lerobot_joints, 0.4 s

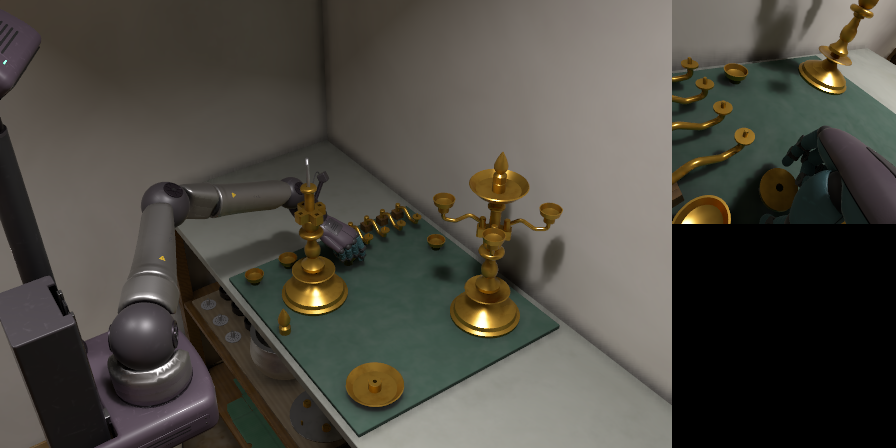R joints -60 84 -60 56 27 50 99, 673 295 45, 24 13 -96, 47 -88 0, 38, tips 15 10 124, 15 83 126, 6 43 74, -10 40 66, -21 39 60. Torso joints 773. Base. Camera -157 -1001 1258, 42 69 -59, 84 -54 -3
{"j1.pos": -60.4, "j2.pos": 84.2, "j3.pos": -60.5, "j4.pos": 56.1, "j5.pos": 26.7, "j6.pos": 49.9, "j7.pos": 98.6, "grip.pos": 40, "thumb_x.pos": 14.9, "thumb_y.pos": 10.3, "thumb_z.pos": 124.2, "index_x.pos": 15.5, "index_y.pos": 83.2, "index_z.pos": 125.5, "middle_x.pos": 6.1, "middle_y.pos": 43.5, "middle_z.pos": 73.9, "ring_x.pos": -9.7, "ring_y.pos": 40.4, "ring_z.pos": 65.9, "little_x.pos": -21.4, "little_y.pos": 39.2, "little_z.pos": 59.7, "t1.pos": 773.2, "forward.pos": 0.0, "left.pos": 0.0, "turn_left.pos": 0.0}

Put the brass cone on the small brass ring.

{"j1.pos": -60.4, "j2.pos": 84.2, "j3.pos": -60.5, "j4.pos": 56.2, "j5.pos": 26.7, "j6.pos": 49.9, "j7.pos": 98.5, "grip.pos": 30, "thumb_x.pos": 14.9, "thumb_y.pos": 17.3, "thumb_z.pos": 124.2, "index_x.pos": 15.0, "index_y.pos": 76.4, "index_z.pos": 125.5, "middle_x.pos": 6.1, "middle_y.pos": 43.5, "middle_z.pos": 74.0, "ring_x.pos": -9.8, "ring_y.pos": 40.4, "ring_z.pos": 66.0, "little_x.pos": -21.2, "little_y.pos": 39.2, "little_z.pos": 59.8, "t1.pos": 773.2, "forward.pos": 0.0, "left.pos": 0.0, "turn_left.pos": 0.0}
